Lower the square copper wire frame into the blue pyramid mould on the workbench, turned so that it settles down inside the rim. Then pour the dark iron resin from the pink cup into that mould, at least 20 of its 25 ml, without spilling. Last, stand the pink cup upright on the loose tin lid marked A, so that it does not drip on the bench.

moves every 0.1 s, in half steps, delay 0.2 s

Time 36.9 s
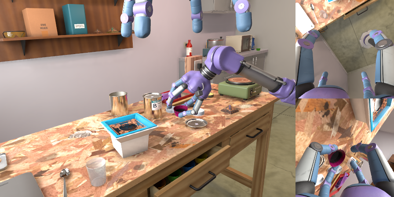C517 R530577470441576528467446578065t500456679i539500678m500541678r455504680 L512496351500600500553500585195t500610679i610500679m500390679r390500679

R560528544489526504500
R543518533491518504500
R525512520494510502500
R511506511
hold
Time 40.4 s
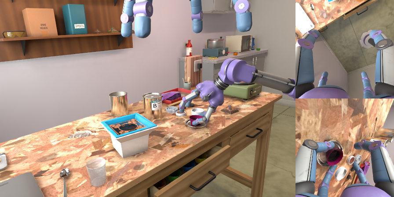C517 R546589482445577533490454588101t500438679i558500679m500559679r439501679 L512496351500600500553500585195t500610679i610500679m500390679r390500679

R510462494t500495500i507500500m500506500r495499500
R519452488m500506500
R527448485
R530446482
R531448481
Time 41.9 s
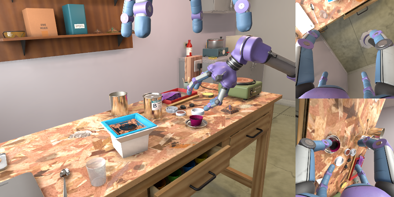C517 R556569477445577533490454588114t500433679i567500679m500567679r433500679 L512496351500600500553500585195t500610679i610500679m500390679r390500679

hold
hold
hold
hold
hold
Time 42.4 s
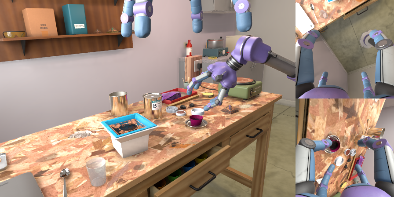C517 R556569477445577533490454588114t500433679i567500679m500567679r433500679 L512496351500600500553500585195t500610679i610500679m500390679r390500679

hold
hold
hold
hold
hold
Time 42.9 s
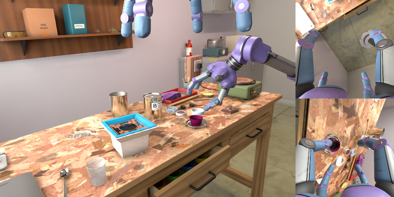C517 R556569477445577533490454588114t500433679i567500679m500567679r433500679 L512496351500600500553500585195t500610679i610500679m500390679r390500679

done
